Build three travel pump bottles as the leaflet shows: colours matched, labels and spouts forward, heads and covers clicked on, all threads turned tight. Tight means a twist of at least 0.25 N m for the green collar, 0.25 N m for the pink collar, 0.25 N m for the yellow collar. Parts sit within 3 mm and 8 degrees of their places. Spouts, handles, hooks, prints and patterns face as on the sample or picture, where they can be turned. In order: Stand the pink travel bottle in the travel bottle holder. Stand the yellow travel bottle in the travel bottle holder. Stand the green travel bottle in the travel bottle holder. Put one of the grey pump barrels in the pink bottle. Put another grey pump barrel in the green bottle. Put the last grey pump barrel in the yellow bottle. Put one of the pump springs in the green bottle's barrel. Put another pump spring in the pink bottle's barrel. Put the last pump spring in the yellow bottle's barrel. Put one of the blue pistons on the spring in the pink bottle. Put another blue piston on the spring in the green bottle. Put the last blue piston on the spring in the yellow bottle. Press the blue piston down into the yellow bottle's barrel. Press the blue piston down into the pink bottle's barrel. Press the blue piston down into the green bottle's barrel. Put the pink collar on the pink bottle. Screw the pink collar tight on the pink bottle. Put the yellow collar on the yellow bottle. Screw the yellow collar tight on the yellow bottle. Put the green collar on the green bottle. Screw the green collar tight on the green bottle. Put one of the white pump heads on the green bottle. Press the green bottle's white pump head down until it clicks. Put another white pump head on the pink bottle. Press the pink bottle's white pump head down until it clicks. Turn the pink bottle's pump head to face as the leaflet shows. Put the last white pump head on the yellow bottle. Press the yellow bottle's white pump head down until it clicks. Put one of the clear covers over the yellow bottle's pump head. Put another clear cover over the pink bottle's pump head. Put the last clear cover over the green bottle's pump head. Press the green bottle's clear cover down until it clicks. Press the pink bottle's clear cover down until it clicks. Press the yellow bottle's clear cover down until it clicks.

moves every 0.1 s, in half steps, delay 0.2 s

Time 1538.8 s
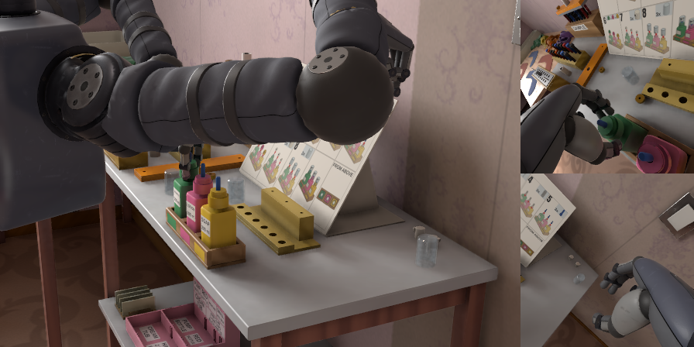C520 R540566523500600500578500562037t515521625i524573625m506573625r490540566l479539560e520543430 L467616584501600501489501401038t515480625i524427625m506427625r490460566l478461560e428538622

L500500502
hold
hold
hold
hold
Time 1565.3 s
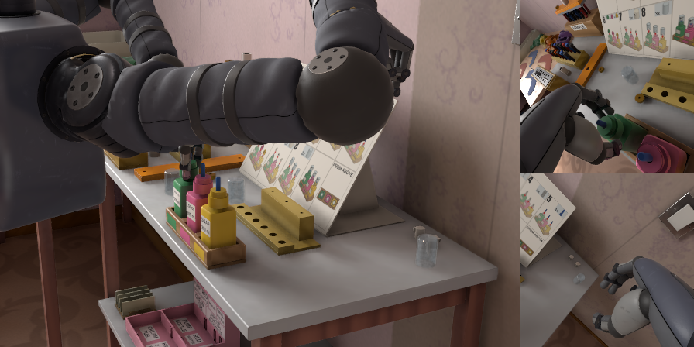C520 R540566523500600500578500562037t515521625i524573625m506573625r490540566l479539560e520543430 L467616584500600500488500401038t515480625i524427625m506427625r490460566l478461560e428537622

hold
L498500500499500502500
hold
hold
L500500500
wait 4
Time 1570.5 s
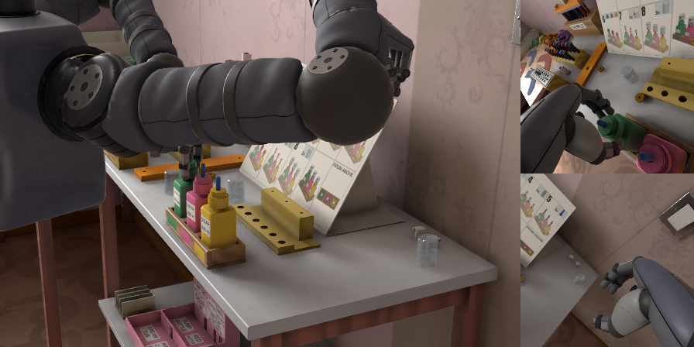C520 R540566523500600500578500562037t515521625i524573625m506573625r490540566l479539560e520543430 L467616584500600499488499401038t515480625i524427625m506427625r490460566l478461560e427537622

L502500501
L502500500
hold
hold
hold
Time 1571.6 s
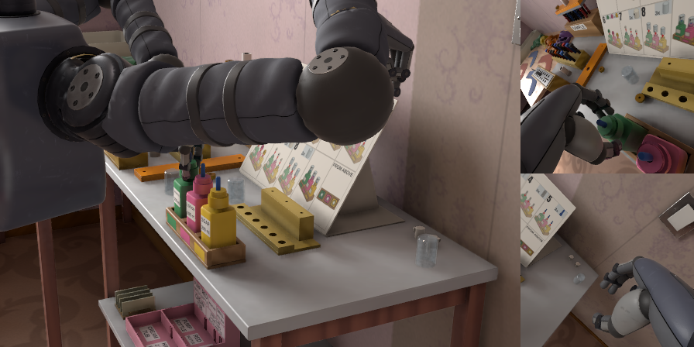C520 R540566523500600500578500562037t515521625i524573625m506573625r490540566l479539560e520543430 L467616584500600500488500401038t515480625i524427625m506427625r490460566l478461560e428537622

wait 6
L500498500498498500500
L500498502
hold
hold
hold
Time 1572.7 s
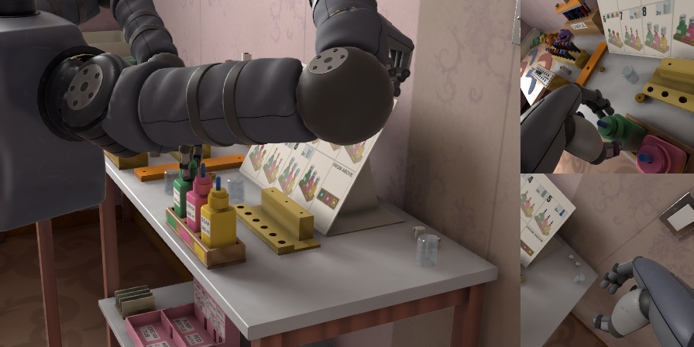C520 R540566523500600500578500562037t515521625i524573625m506573625r490540566l479539560e520543430 L467616584500600499489499401038t515480625i524427625m506427625r490460566l478461560e427537622

hold
hold
L500502498502502500500
hold
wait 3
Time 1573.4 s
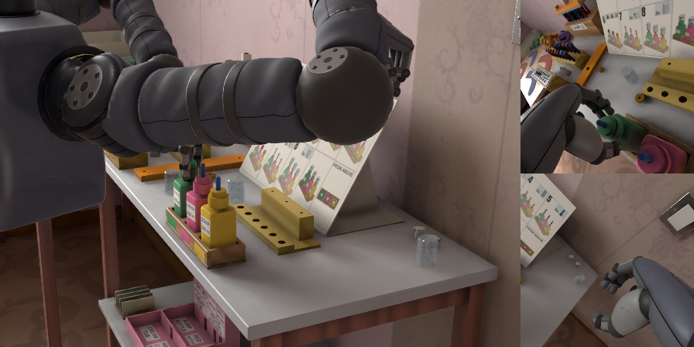C520 R540566523500600500578500562037t515521625i524573625m506573625r490540566l479539560e520543430 L467616584500600500488500401038t515480625i524427625m506427625r490460566l478461560e428537622

hold
hold
L498498500
hold
hold
L500500500
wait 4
L500500500
hold
hold
hold
L500500500
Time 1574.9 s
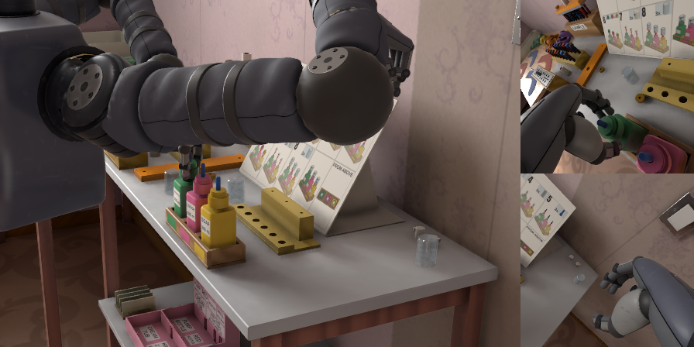C520 R540566523500600500578500562037t515521625i524573625m506573625r490540566l479539560e520543430 L467616584500600500488500401038t515480625i524427625m506427625r490460566l478461560e428537622

L502502500500498502500
hold
L500500502
hold
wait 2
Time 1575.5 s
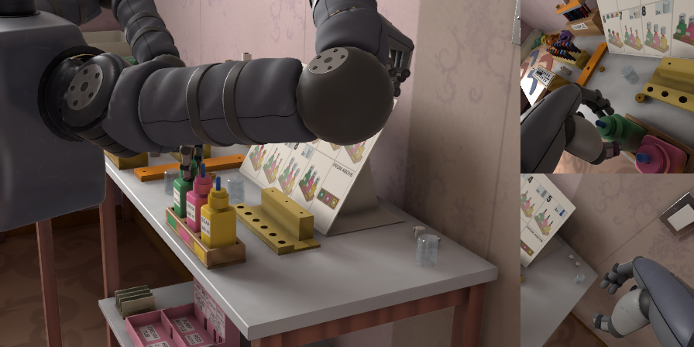C520 R541566523500600500578500562037t515521625i524573625m506573625r490540566l479539560e520543430 L467616584499600500489500401038t515480625i524427625m506427625r490460566l478461560e428538622

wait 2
L498500499498502499500
hold
L498498499
hold
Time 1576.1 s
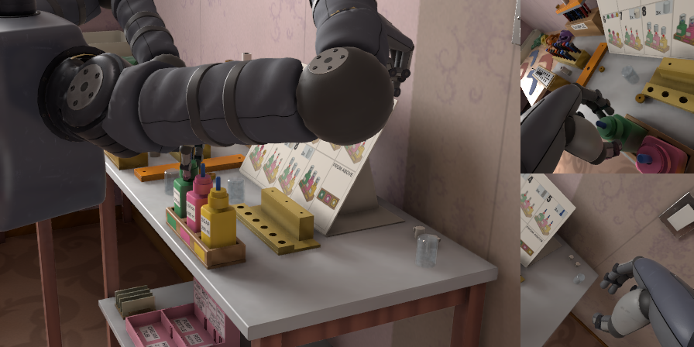C520 R541566523500600500578500562037t515521625i524573625m506573625r490540566l479539560e520543430 L467616584500600500489500401038t515480625i524427625m506427625r490460566l478461560e428537622

hold
hold
hold
hold
L500500500502500500500
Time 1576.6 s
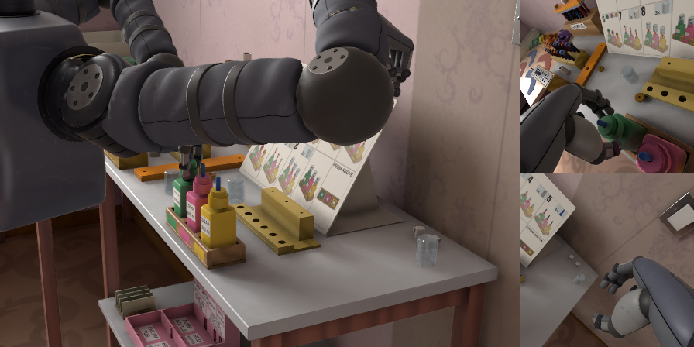C520 R540566523500600500578500562037t515521625i524573625m506573625r490540566l479539560e520543430 L467616584500600499488499401038t515480625i524427625m506427625r490460566l478461560e427537622

L500502502
hold
L500500500
hold
hold
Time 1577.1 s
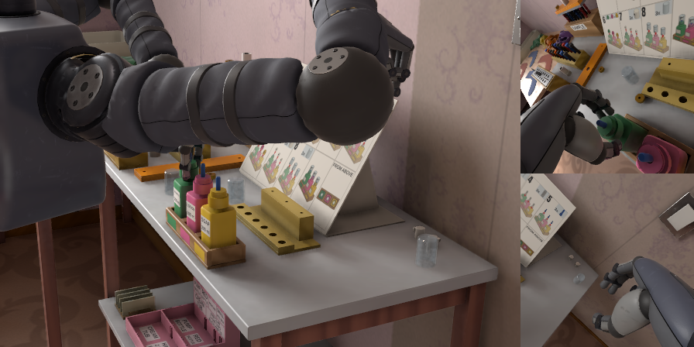C520 R540566523500600500578500562037t515521625i524573625m506573625r490540566l479539560e520543430 L467616584500600500488500401038t515480625i524427625m506427625r490460566l478461560e428537622

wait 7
L500498500
L500498500500498502500
hold
L498500500500500500500
L498500500
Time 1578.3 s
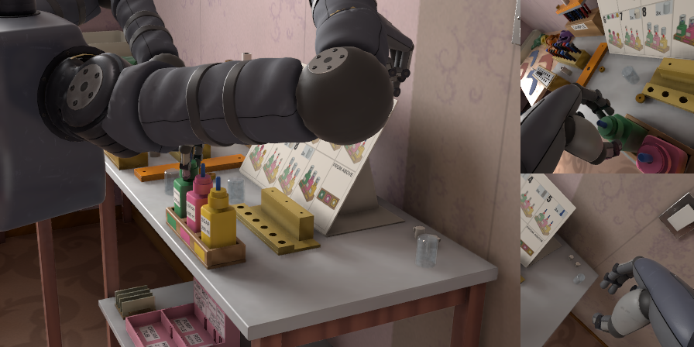C520 R540566523500600500578500562037t515521625i524573625m506573625r490540566l479539560e520543430 L467616584499600500489500401038t515480625i524427625m506427625r490460566l478461560e428537622

hold
hold
hold
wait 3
L500502500
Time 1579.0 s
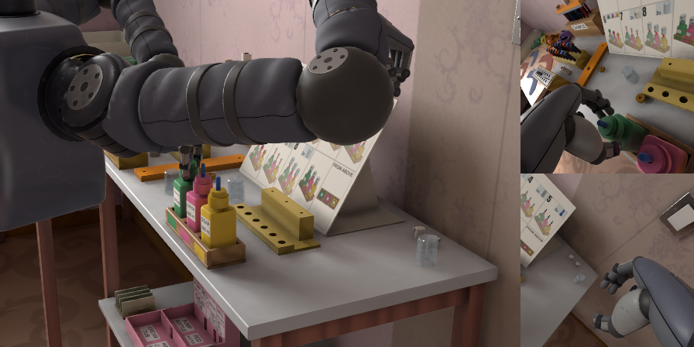C520 R540566523500600500578500562037t515521625i524573625m506573625r490540566l479539560e520543430 L467616584500600500489500401038t515480625i524427625m506427625r490460566l478461560e428537622

hold
L500500500
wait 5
L500500500500502498500
hold
hold
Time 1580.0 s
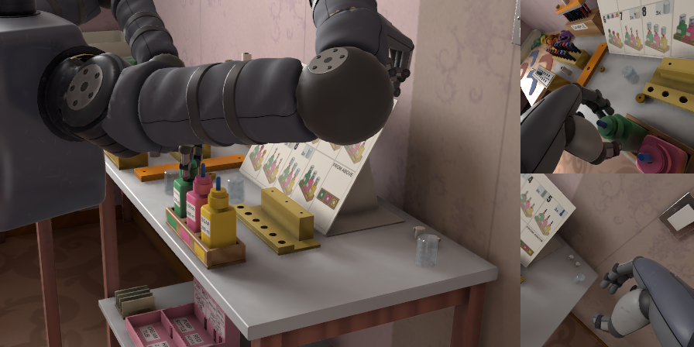C520 R540566523500600500578500562037t515521625i524573625m506573625r490540566l479539560e520543430 L467616584500600500489500401038t515480625i524427625m506427625r490460566l478461560e428537622

hold
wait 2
L498498500499498502500
hold
L500500500500500500500
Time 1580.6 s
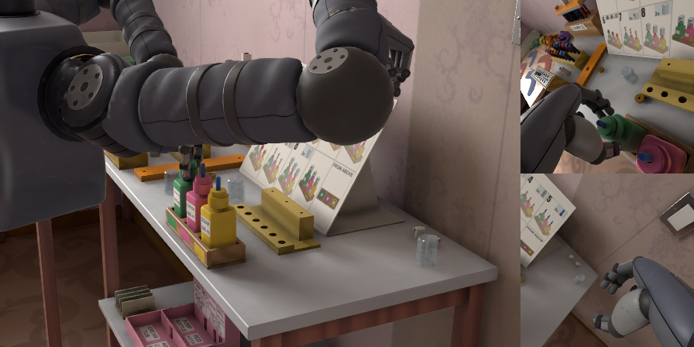C520 R540566523500600500578500562037t515521625i524573625m506573625r490540566l479539560e520543430 L467616584500600500488500401038t515480625i524427625m506427625r490460566l478461560e427537622

hold
hold
hold
hold
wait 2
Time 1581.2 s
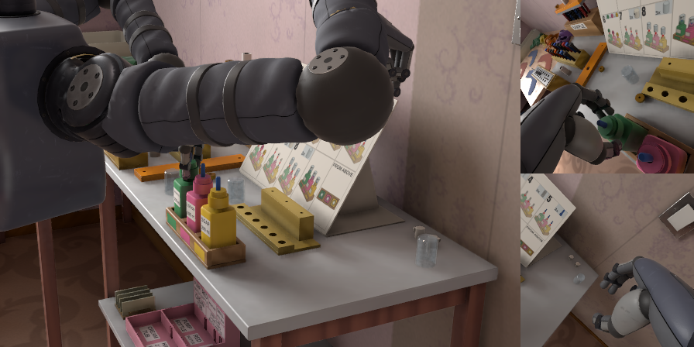C520 R540566523500600500578500562037t515521625i524573625m506573625r490540566l479539560e520543430 L467616584500600500489500401038t515480625i524427625m506427625r490460566l478461560e427537622

L500500500502500500500
hold
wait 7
L500500500498500500500
hold
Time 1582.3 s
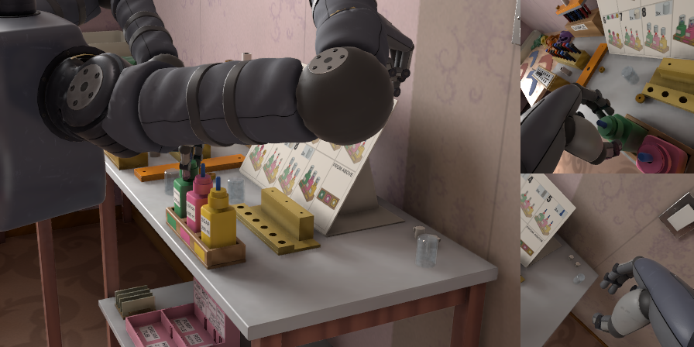C520 R540566523500600500578500562037t515521625i524573625m506573625r490540566l479539560e520543430 L467616584500600500489500401038t515480625i524427625m506427625r490460566l478461560e428537622

hold
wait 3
L498502500
L498502500500500498500
hold
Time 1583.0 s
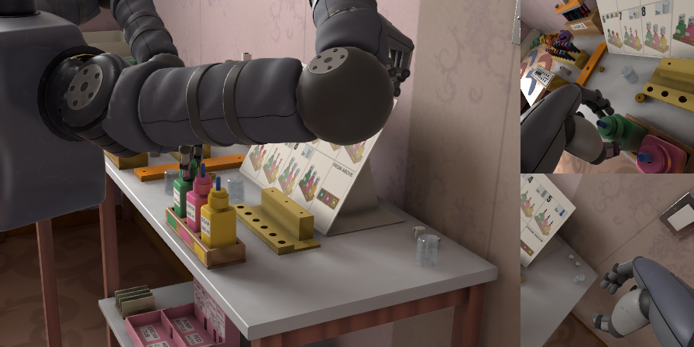C520 R540566523500600500578500562037t515521625i524573625m506573625r490540566l479539560e520543430 L467616584500600500489500401038t515480625i524427625m506427625r490460566l478461560e428538622

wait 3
L500498500
L500498500502500501500
L500498500
hold
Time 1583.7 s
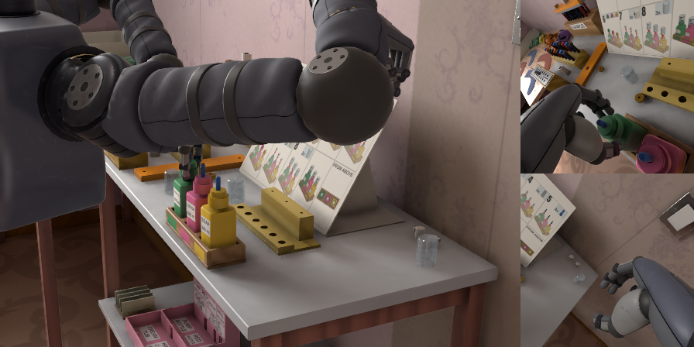C520 R540566523500600500578500562037t515521625i524573625m506573625r490540566l479539560e520543430 L467616584500600500489500401038t515480625i524427625m506427625r490460566l478461560e427538622

hold
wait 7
L500500500498500499500
hold
hold
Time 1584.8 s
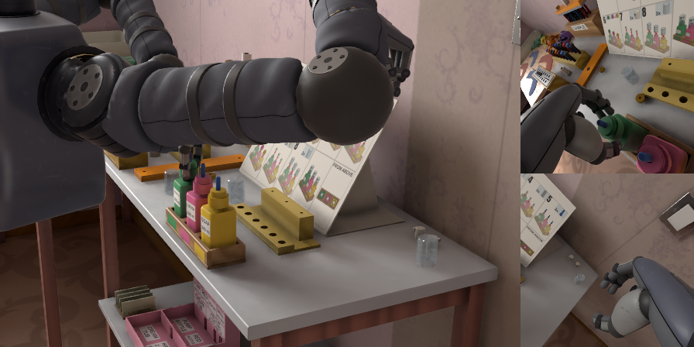C520 R540566523500600500578500562037t515521625i524573625m506573625r490540566l479539560e520543430 L467616584500600500489500401038t515480625i524427625m506427625r490460566l478461560e428538622

hold
hold
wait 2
L500500500500500502500
hold
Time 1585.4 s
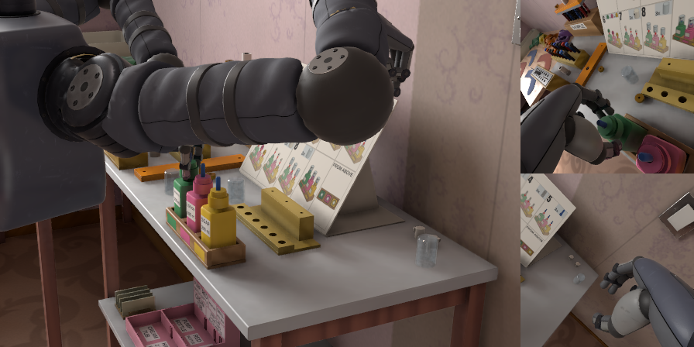C520 R540566523500600500578500562037t515521625i524573625m506573625r490540566l479539560e520543430 L467616584501600499489499401038t515480625i524427625m506427625r490460566l478461560e427538622

hold
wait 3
L500500500502502500500
hold
hold
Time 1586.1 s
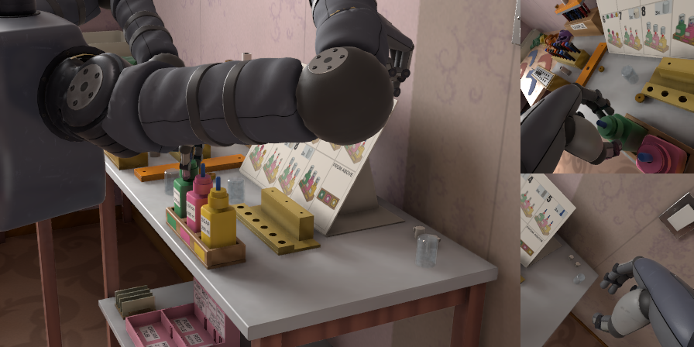C520 R540566523500600500578500562037t515521625i524573625m506573625r490540566l479539560e520543430 L467616584500600500489500401038t515480625i524427625m506427625r490460566l478461560e428538622

hold
L499500502
L499500502500498500500
hold
hold
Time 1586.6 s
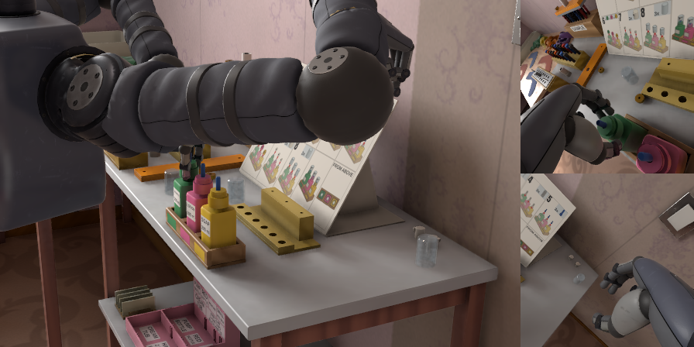C520 R540566523500600500578500562037t515521625i524573625m506573625r490540566l479539560e520543430 L467616584500600500488500401038t515480625i524427625m506427625r490460566l478461560e428538622

hold
hold
L500500498498500500500
hold
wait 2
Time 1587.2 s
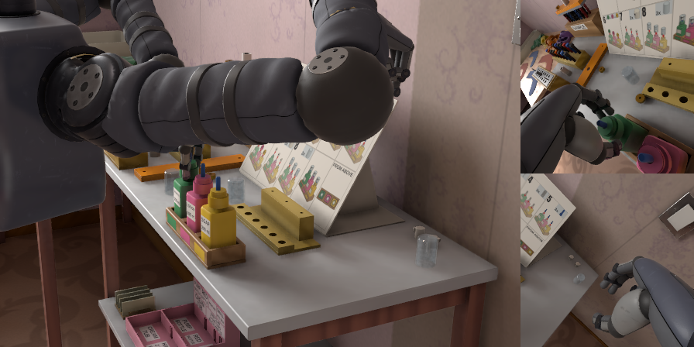C520 R540566523500600500578500562037t515521625i524573625m506573625r490540566l479539560e520543430 L467616584500600500489500401038t515480625i524427625m506427625r490460566l478461560e428538622

hold
L500500500500500498500
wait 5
L498500500502500500500
L498500500502500501500
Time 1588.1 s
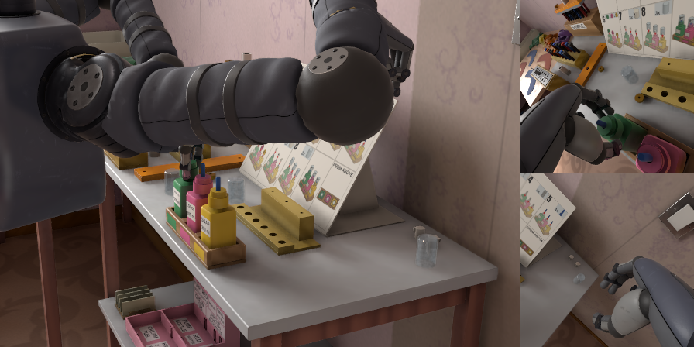C520 R540566523500600500578500562037t515521625i524573625m506573625r490540566l479539560e520543430 L467616584500600499489499401038t515480625i524427625m506427625r490460566l478461560e427538622

hold
hold
hold
hold
L500498500
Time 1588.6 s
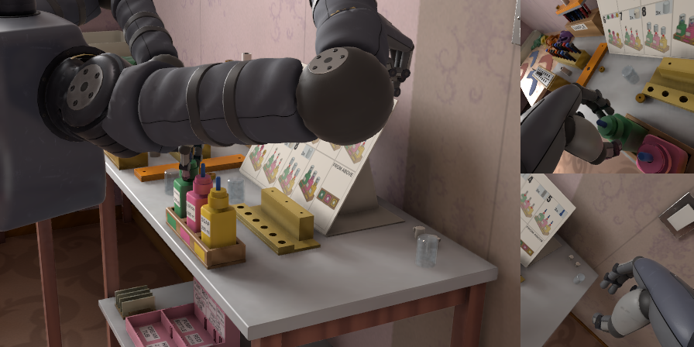C520 R540566523500600500578500562037t515521625i524573625m506573625r490540566l479539560e520543430 L467616584500600500489500401038t515480625i524427625m506427625r490460566l478461560e428538622

hold
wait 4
L500500500498500499500
hold
hold
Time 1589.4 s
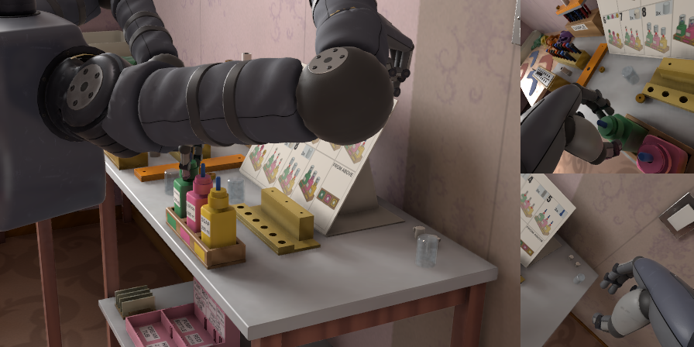C520 R540566523500600500578500562037t515521625i524573625m506573625r490540566l479539560e520543430 L467616584500600500489500401038t515480625i524427625m506427625r490460566l478461560e428538622

hold
hold
L500502500
hold
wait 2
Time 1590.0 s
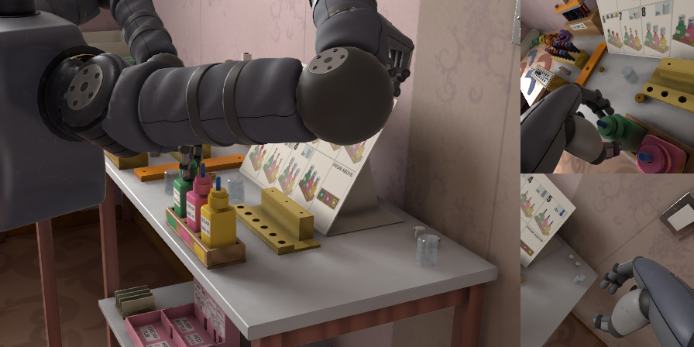C520 R540566523500600500578500562037t515521625i524573625m506573625r490540566l479539560e520543430 L467616584500600499489499401038t515480625i524427625m506427625r490460566l478461560e427538622

hold
hold
L500498502502500501500
hold
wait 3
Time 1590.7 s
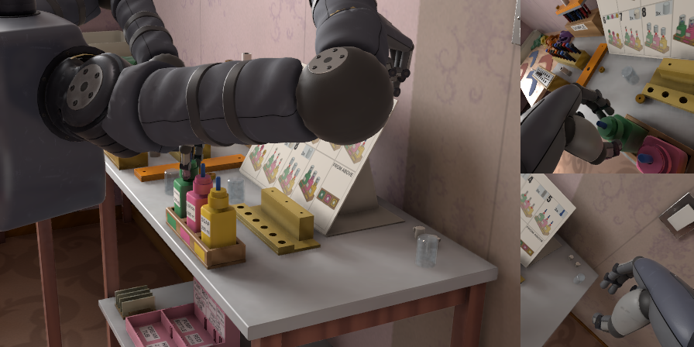C520 R540566523500600500578500562037t515521625i524573625m506573625r490540566l479539560e520543430 L467616584500600500489500401038t515480625i524427625m506427625r490460566l478461560e428538622

hold
L498500499
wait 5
L500500498498500499500
hold
L500500500
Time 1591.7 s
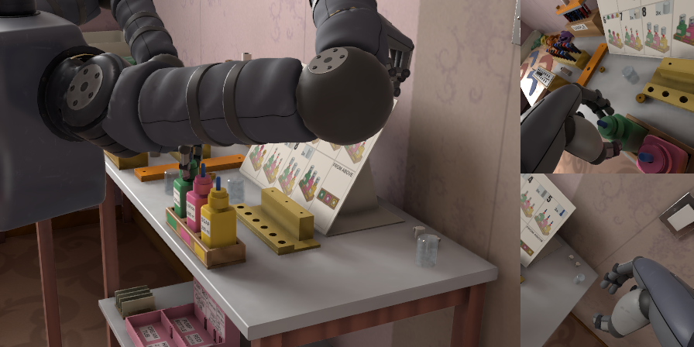C520 R540566523500600500578500562037t515521625i524573625m506573625r490540566l479539560e520543430 L467616584500600500489500401038t515480625i524427625m506427625r490460566l478461560e428538622

hold
hold
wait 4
L500500502502500501500
hold
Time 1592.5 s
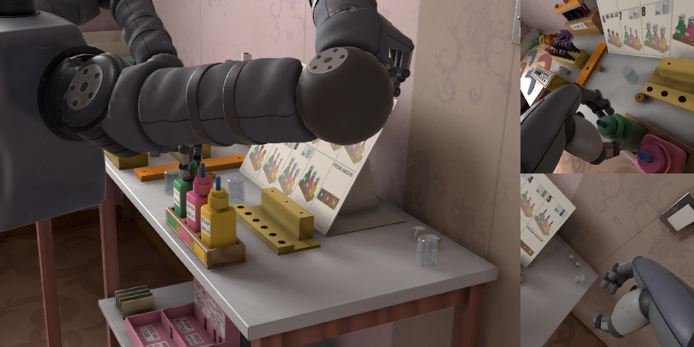C520 R540566523500600500578500562037t515521625i524573625m506573625r490540566l479539560e520543430 L467616584500600499489499401038t515480625i524427625m506427625r490460566l478461560e427538622

L500500500500500500500
hold
hold
hold
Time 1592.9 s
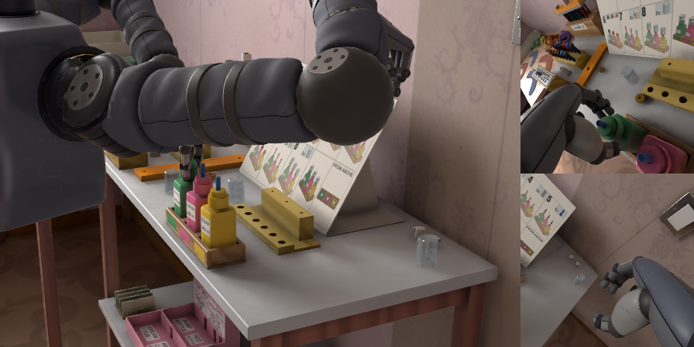C520 R541566523500600500578500562037t515521625i524573625m506573625r490540566l479539560e520543430 L467616584500600500489500401038t515480625i524427625m506427625r490460566l478461560e428538622

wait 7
L498498500
hold
hold
hold
hold
hold
hold
L502502500
hold
hold
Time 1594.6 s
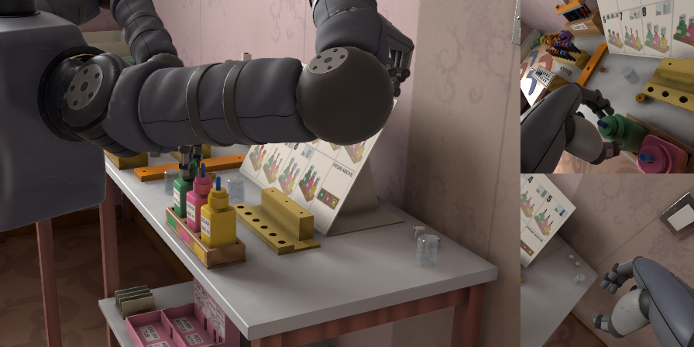C520 R540566523500600500578500562037t515521625i524573625m506573625r490540566l479539560e520543430 L467616584500600500489500401038t515480625i524427625m506427625r490460566l478461560e427538622

hold
hold
hold
L498498500
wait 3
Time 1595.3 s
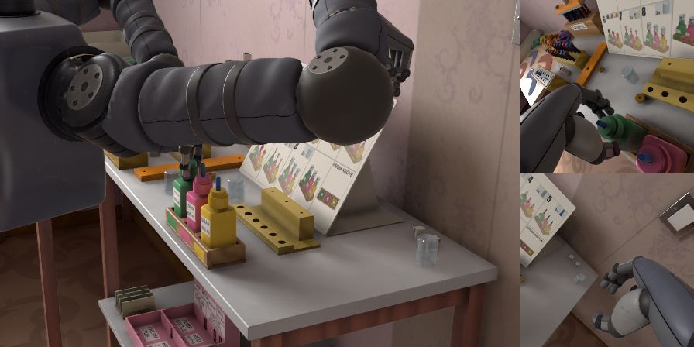C520 R540566523500600500578500562037t515521625i524573625m506573625r490540566l479539560e520543430 L467616584500600500489500401038t515480625i524427625m506427625r490460566l478461560e428538622

hold
hold
hold
L500500498
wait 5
L500500502
L500500502500502500500
hold
hold
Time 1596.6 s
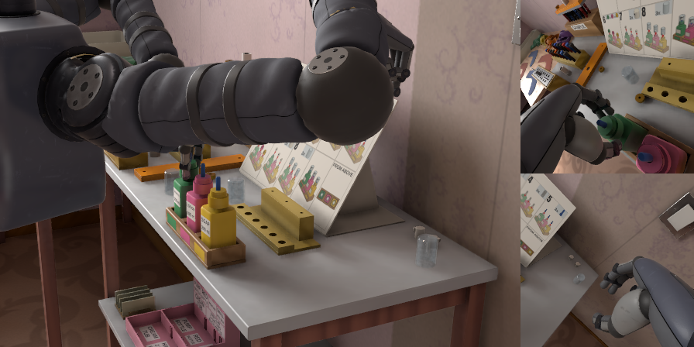C520 R540566523500600500578500562037t515521625i524573625m506573625r490540566l479539560e520543430 L467616584500600500488500401038t515480625i524427625m506427625r490460566l478461560e428538622

hold
hold
hold
L498500500
L498500500500498500500
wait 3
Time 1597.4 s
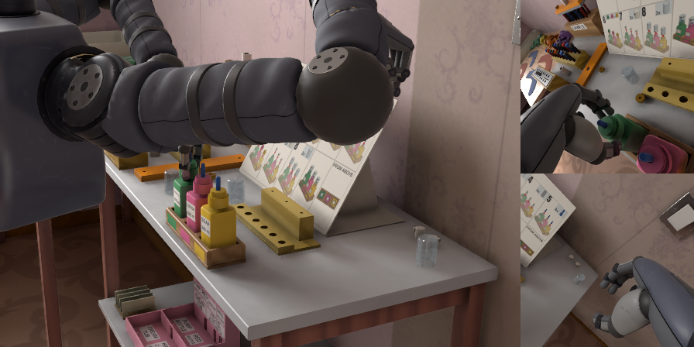C520 R540566523500600500578500562037t515521625i524573625m506573625r490540566l479539560e520543430 L467616584500600500489500401038t515480625i524427625m506427625r490460566l478461560e427538622

hold
hold
L501500498
hold
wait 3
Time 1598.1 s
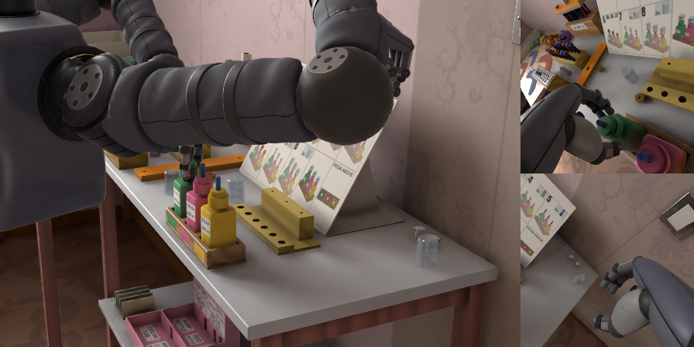C520 R540566523500600500578500562037t515521625i524573625m506573625r490540566l479539560e520543430 L467616584500600500489500401038t515480625i524427625m506427625r490460566l478461560e428538622

hold
L499500502
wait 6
L500500500500500498500
hold
hold
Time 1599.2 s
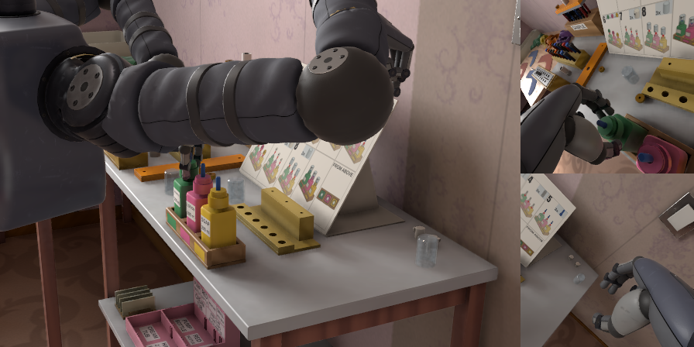C520 R540566523500600500578500562037t515521625i524573625m506573625r490540566l479539560e520543430 L467616584500600500489500401038t515480625i524427625m506427625r490460566l478461560e428538622

hold
hold
hold
L500500498500500502500
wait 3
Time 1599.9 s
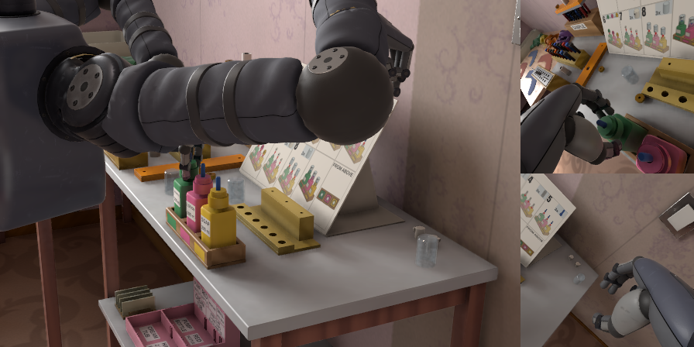C520 R540566523500600500578500562037t515521625i524573625m506573625r490540566l479539560e520543430 L467616584500600500489500401038t515480625i524427625m506427625r490460566l478461560e428538622

hold
hold
L499498502
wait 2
L500500500500502500500
hold
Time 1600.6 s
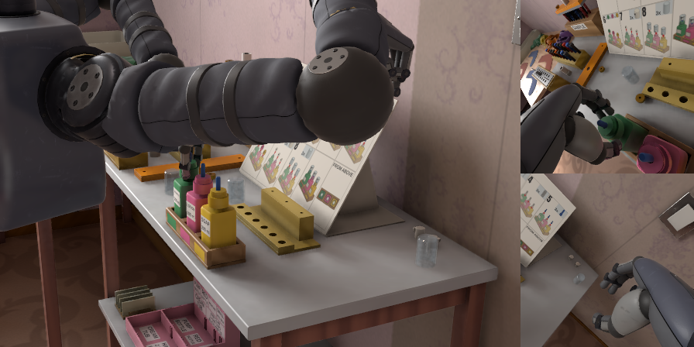C520 R540566523500600500578500562037t515521625i524573625m506573625r490540566l479539560e520543430 L467616584500600500489500401038t515480625i524427625m506427625r490460566l478461560e427538622

hold
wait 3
L500500500500498500500
hold
hold
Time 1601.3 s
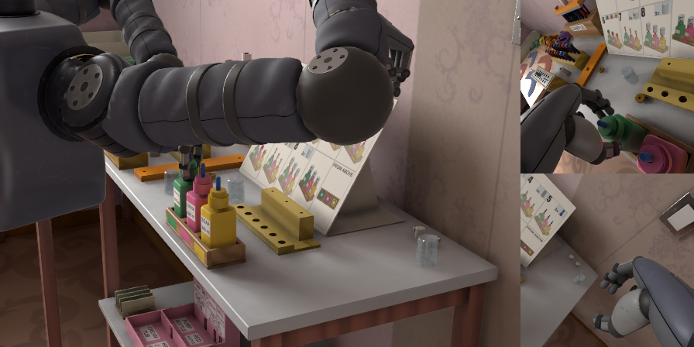C520 R540566523500600500578500562037t515521625i524573625m506573625r490540566l479539560e520543430 L467616584500600500488500401038t515480625i524427625m506427625r490460566l478461560e427538622

hold
hold
L500502498
hold
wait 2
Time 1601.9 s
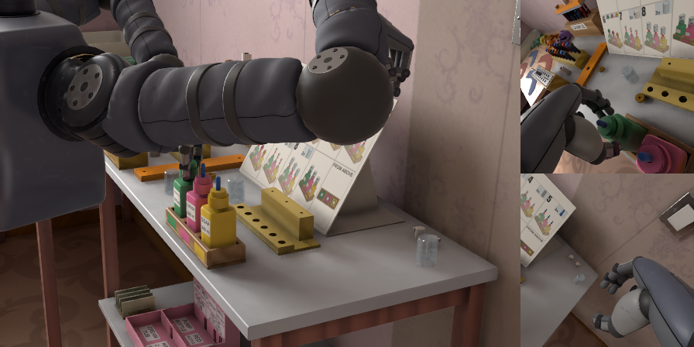C520 R540566523500600500578500562037t515521625i524573625m506573625r490540566l479539560e520543430 L467616584500600500488500401038t515480625i524427625m506427625r490460566l478461560e428538622

L500500500500500498500
hold
L500498500
L500498502
L500498502
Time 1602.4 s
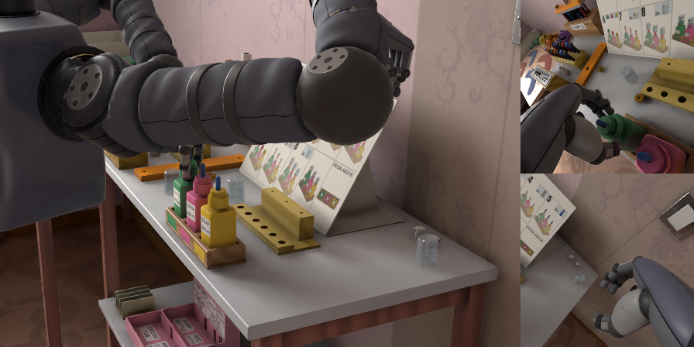C520 R540566523500600500578500562037t515521625i524573625m506573625r490540566l479539560e520543430 L467616584501600500488500401038t515480625i524427625m506427625r490460566l478461560e428538622

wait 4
L498500500
L498500500502500501500
hold
hold
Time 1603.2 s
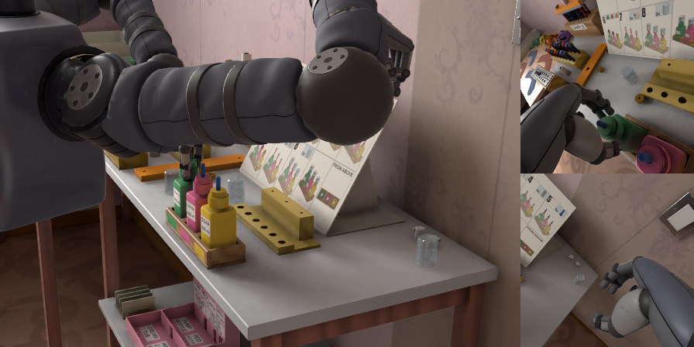C520 R540566523500600500578500562037t515521625i524573625m506573625r490540566l479539560e520543430 L467616584501600500489500401038t515480625i524427625m506427625r490460566l478461560e427538622

hold
hold
L500500498498500500500
Le498494500
hold
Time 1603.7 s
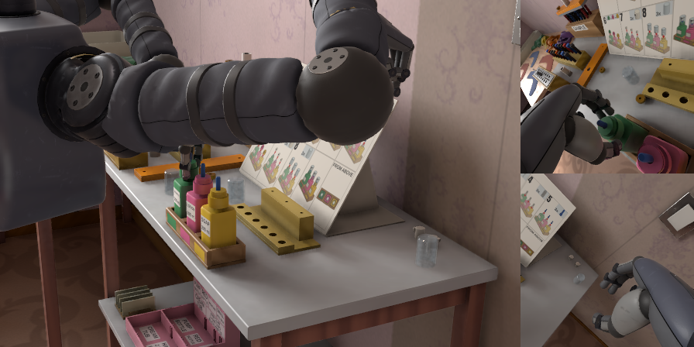C520 R540566523500600500578500562037t515521625i524573625m506573625r490540566l479539560e520543430 L467616584500600501489501401038t515480625i524427625m506427625r490460566l478461560e428538622

hold
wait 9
L499502502500500498500
hold
L500500500
